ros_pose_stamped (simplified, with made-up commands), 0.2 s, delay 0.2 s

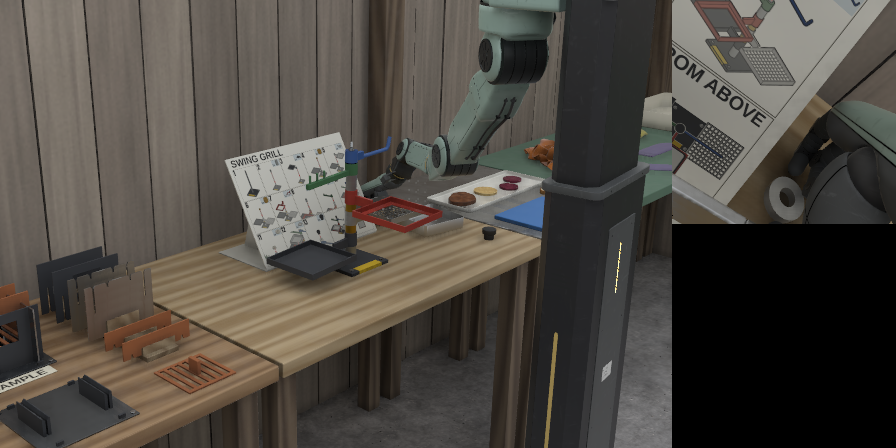R 696 -378 0, 0 0 -100, 100 -10 0, 31, tips 21 21 131, 22 91 132, 8 52 90, -13 48 80. Base. Camera -798 1686 887, 59 -74 -33, -78 -62 0
pose: {position: {x: 0.6964, y: -0.3783, z: 0.0001}, orientation: {x: -0.741, y: -0.671, z: 0.000, w: 0.000}}
gripper: {position: 0.0310}
thumb: {thumb_x: 0.0213, thumb_y: 0.0213, thumb_z: 0.1307}
index: {index_x: 0.0217, index_y: 0.0906, index_z: 0.1317}
middle: {middle_x: 0.0078, middle_y: 0.0522, middle_z: 0.0896}
ring: {ring_x: -0.0134, ring_y: 0.0483, ring_z: 0.0797}
base: {forward: 0.0000, left: 0.0000, turn_left: 0.000}

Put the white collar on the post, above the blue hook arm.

pose: {position: {x: 0.6963, y: -0.3783, z: -0.0018}, orientation: {x: -0.742, y: -0.671, z: 0.000, w: 0.000}}
gripper: {position: 0.0244}
thumb: {thumb_x: 0.0223, thumb_y: 0.0262, thumb_z: 0.1286}
index: {index_x: 0.0227, index_y: 0.0854, index_z: 0.1305}
middle: {middle_x: 0.0074, middle_y: 0.0526, middle_z: 0.0891}
ring: {ring_x: -0.0134, ring_y: 0.0483, ring_z: 0.0798}
base: {forward: -0.0001, left: 0.0000, turn_left: 0.000}
